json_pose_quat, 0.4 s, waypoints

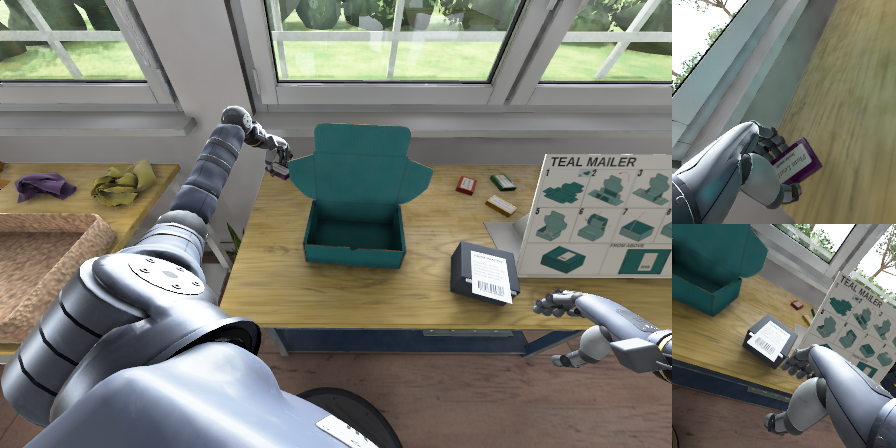R 441 -171 870, -3 14 -99, 92 40 3, 68, tips 15 5 124, 21 88 125, 4 89 125, -13 89 121, -27 90 109. L 557 600 822, -1 7 -100, -100 2 1, 47, tips 15 -14 124, 21 -76 125, 4 -76 125, -13 -75 122, -27 -91 109. Base. Head 36 48. Camera 114 47 1302, 54 39 -74, 59 -81 0
{"right": {"position": [0.441, -0.171, 0.870], "rotation": [0.050, -0.546, -0.835, -0.052], "gripper": 0.068, "thumb": [0.015, 0.005, 0.124], "index": [0.021, 0.088, 0.125], "middle": [0.004, 0.089, 0.125], "ring": [-0.013, 0.089, 0.121], "little": [-0.027, 0.090, 0.109]}, "left": {"position": [0.557, 0.600, 0.822], "rotation": [0.020, -0.698, 0.715, 0.027], "gripper": 0.047, "thumb": [0.015, -0.014, 0.124], "index": [0.021, -0.076, 0.125], "middle": [0.004, -0.076, 0.125], "ring": [-0.013, -0.075, 0.122], "little": [-0.027, -0.091, 0.109]}, "base": [0.000, 0.000, 0.000], "head": [0.627, 0.840]}

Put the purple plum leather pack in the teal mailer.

{"right": {"thumb": [0.015, 0.006, 0.124], "middle": [0.004, 0.088, 0.125], "little": [-0.027, 0.091, 0.108]}, "left": {"position": [0.435, 0.512, 0.857], "rotation": [0.011, -0.774, 0.628, 0.075], "gripper": 0.033, "thumb": [0.015, -0.022, 0.124], "index": [0.021, -0.073, 0.125], "middle": [0.004, -0.075, 0.124], "ring": [-0.013, -0.074, 0.122]}}
